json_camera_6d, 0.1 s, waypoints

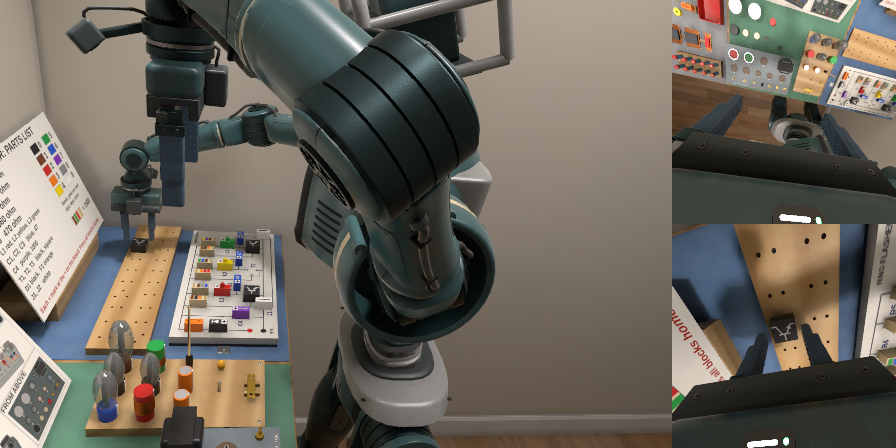R -489 26 1277, -13 88 45, 98 5 18, 48. L -166 -57 554, -13 88 45, -13 -47 87, 110. Base. Camera 724, 13 -88 -45
{"right": {"position": [-0.489, 0.026, 1.277], "rotation": [-0.131, -0.469, 0.873, 0.983, 0.052, 0.176], "gripper": 0.048}, "left": {"position": [-0.166, -0.057, 0.554], "rotation": [-0.984, -0.055, -0.172, -0.126, -0.468, 0.875], "gripper": 0.110}, "base": [0.000, 0.000, 0.000]}

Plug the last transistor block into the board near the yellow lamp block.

{"right": {"position": [-0.491, 0.044, 1.287], "rotation": [-0.128, -0.469, 0.874, 0.983, 0.059, 0.176], "gripper": 0.048}, "left": {"position": [-0.166, -0.057, 0.554], "rotation": [-0.984, -0.055, -0.171, -0.126, -0.468, 0.875], "gripper": 0.110}, "base": [0.000, 0.000, 0.000]}
